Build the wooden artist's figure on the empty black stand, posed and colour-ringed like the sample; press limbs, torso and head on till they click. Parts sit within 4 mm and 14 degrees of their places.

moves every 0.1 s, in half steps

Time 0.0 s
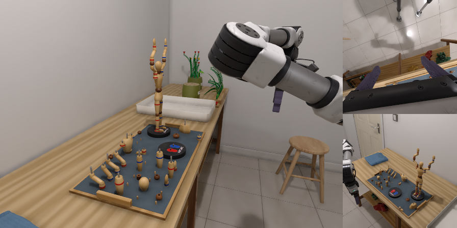C520 R592552432499600500458500409110e531501365

hold
R500494500
R500480500e500482500
R500462500e500464500
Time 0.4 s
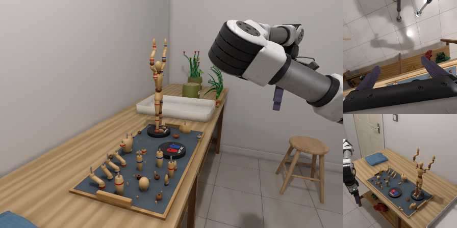C520 R592549432499600500458500409110e531500365

R500452500e500452500
R500454500e500454500
R500464500e500458500
R500480500e499474501
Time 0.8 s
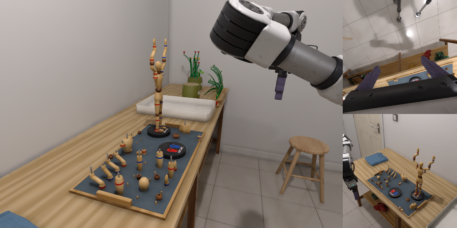C520 R592541432499600500458500409110e531491365

hold
hold
hold
hold
hold
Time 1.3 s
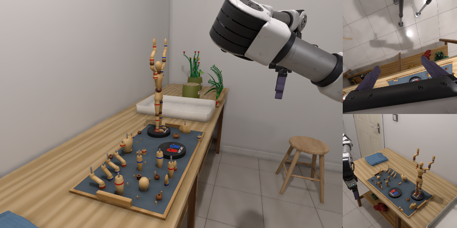C520 R592540432499600500458500409110e531489365

B507501503
B520502509
B537503516
B550504521
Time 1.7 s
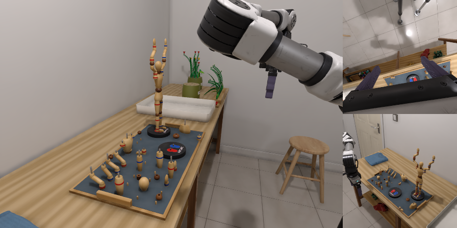C520 R581540433499600500460500408110e524489364

B558505525
B558506525
B552505523
B540504517
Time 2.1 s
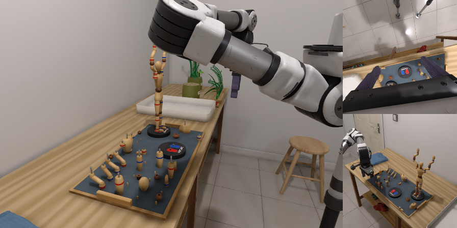C520 R555540434500600500466500406110e500489362

B524502511
hold
hold
hold
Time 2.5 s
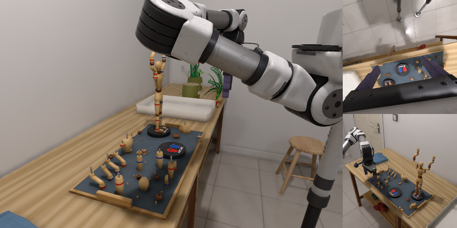C520 R548540434499600500468500405110e494489361

hold
hold
hold
hold
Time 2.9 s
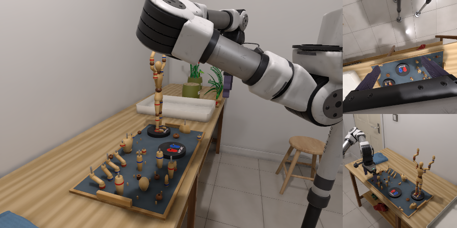C520 R548540434499600500468500405110e494489361

E501499
E516494
E542485
E568476
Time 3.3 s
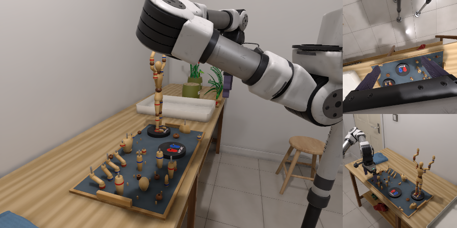C520 R548540434499600500468500405110e494489361

E578472
E564477
hold
hold
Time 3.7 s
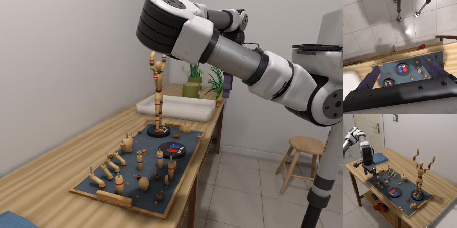C520 R548540434499600500468500405110e494489361

hold
hold
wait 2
R498502501
R488510503500498500500
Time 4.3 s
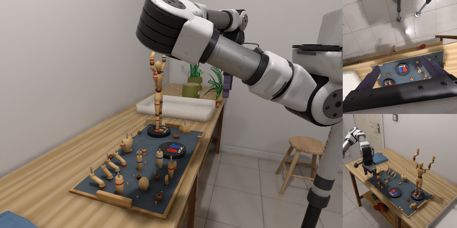C520 R548540434499600500468500405110e494489361

R473522508500496500493
R448540513500494500500
R428556519500490500460
R411570524500486500460
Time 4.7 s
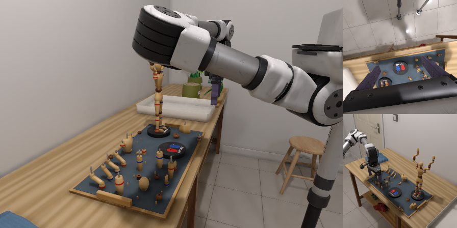C520 R538548436499600500472499404110e492494358

R402578527502484499460
R395582527502482499460
R393582527500482500460
R395582527500482500466
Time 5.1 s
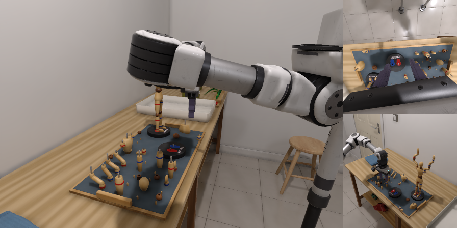C520 R518564442500600500483500401052e490504355

R395582527500482500500
R393582527502482501500
R393582527502484501500
R393582527501484502500
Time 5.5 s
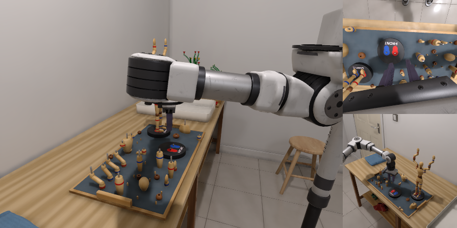C520 R494582447500600500496500400032e488514356

R395582527500484500500
R397580526500484500500
R403574525502486501500
R423558521502488501500
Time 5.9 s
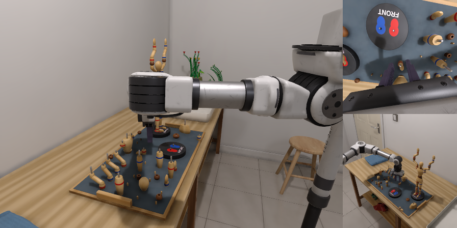C520 R473598452500600500507500400032e487523362

R446540514501492502500
R471520509501496502500
hold
hold
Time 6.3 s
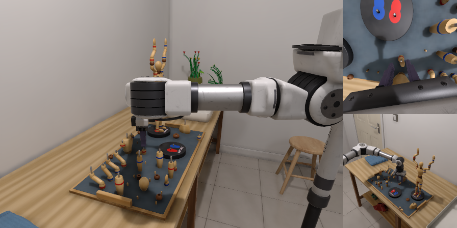C520 R468602453500600500509500400032e487527365

hold
hold
R499516498
R498534494500502500500
R501546496
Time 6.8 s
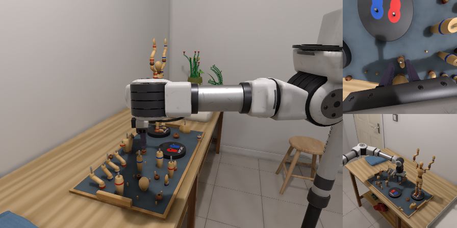C520 R468603452500600500509500400032e487528365

R499544498500502500500
R502534501
R500522500
hold
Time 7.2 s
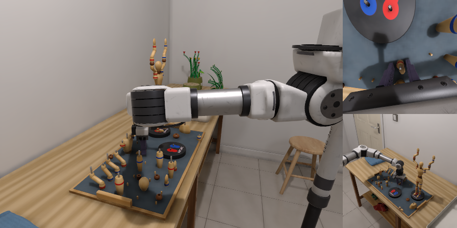C520 R468612452500600500508500400032e488532366

hold
hold
R500500500500500500468
hold
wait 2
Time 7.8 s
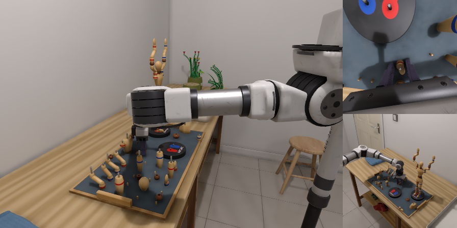C520 R468612452500600500508500400026e488532366

hold
hold
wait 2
R500482500
R500464500500498500500
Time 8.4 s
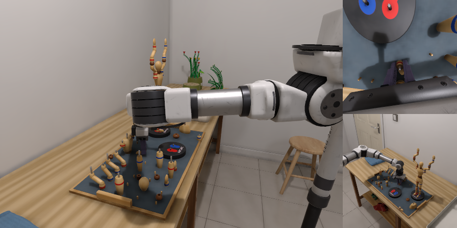C520 R468612452500600500508500400018e488532366

R504452499500486500500
R510454499499470498500
R523460500499446498500
R532466501499428498500
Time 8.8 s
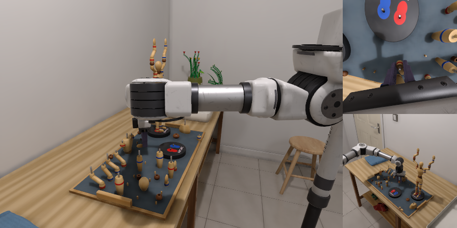C520 R470602452500600500528500404018e487527364

R538474501499416498500
R540478501499410498500
R540480501498406499500
R537482499498406499500
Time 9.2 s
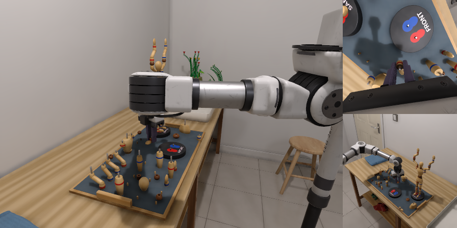C520 R478597452500600501578500437018e487523363

R537486499499406498500e500492494
R535488500499406498500e500496494
R535490500499406498500e500494494
R535492500498406499500e500496500
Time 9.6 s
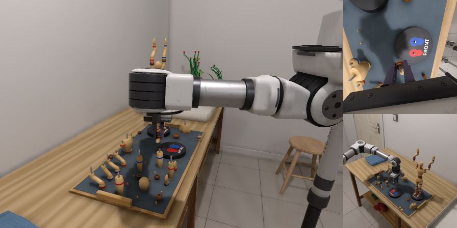C520 R485595452500600501600500497018e487521362

R537498497498406501500
R537502497498406501500
R533508499500404500500
R531514499499406498500
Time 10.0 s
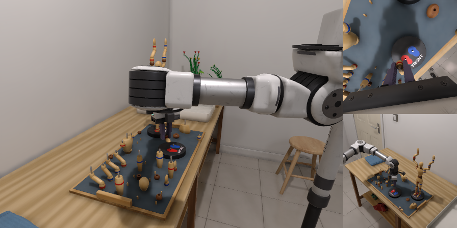C520 R493595452499600501581500559018e487521362

R525520499499410498500
R517524501500420500500
R509530502500442500500
R504532501498468501500
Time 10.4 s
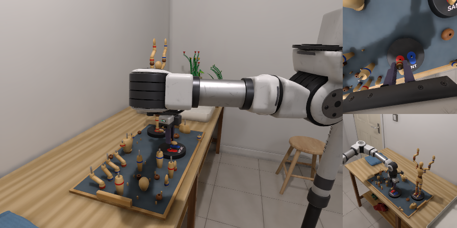C520 R496600452499600501539499592018e487523363

R502522499498486501500
hold
R500502500
hold
hold
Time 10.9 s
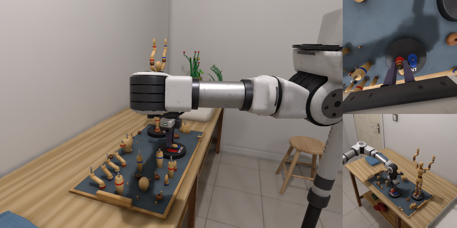C520 R496603452498600500533500594018e487524364

R502502499
R504506499
R506510498499500502500
R504510499
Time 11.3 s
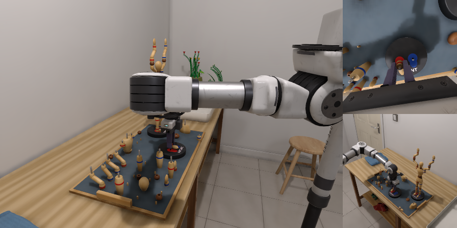C520 R497604452498600500533501594018e487524364

R502510499
R500512500
R500514500
R501512502
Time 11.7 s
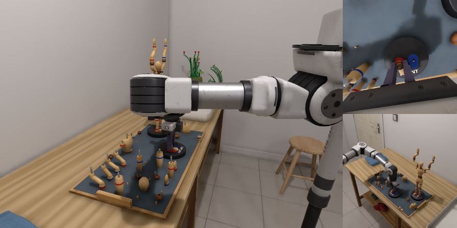C520 R497607452497600500534501594018e487525365

R500512500
R500512500
R500514500
R500518500
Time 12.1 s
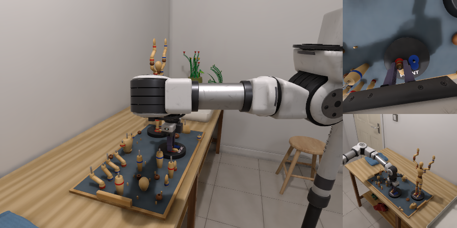C520 R497608452497600500533501594018e487526365

R500522500
R501524502
R501524502
R500502500
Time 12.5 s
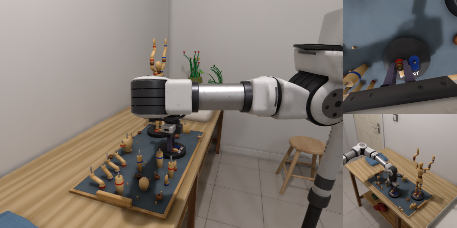C520 R497609452497600500533501594018e487527365

hold
hold
R501502502
hold
hold
